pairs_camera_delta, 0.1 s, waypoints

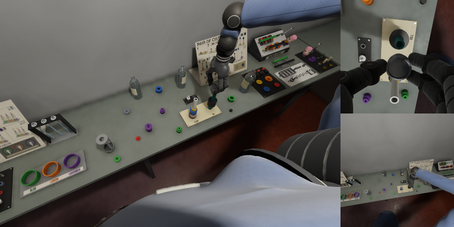R 235 -148 880, 1 55 84, 46 74 -49, 29, tips 0 -26 177, 15 26 178, -15 25 178. Base. Head -21 57. Camera 891, 0 -54 -84

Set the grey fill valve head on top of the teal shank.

position x=+2 y=+0 z=+1 rotation rx=-0.1 ry=-0.2 rz=-0.9 grip=-15 thumb thumb_x=+0 thumb_y=+5 thumb_z=-1 index index_x=+0 index_y=-5 index_z=-1 middle middle_x=+0 middle_y=-4 middle_z=-1 | base forward=+0 left=+1 turn_left=+0.0 | head pan=+0.2 tilt=+0.0
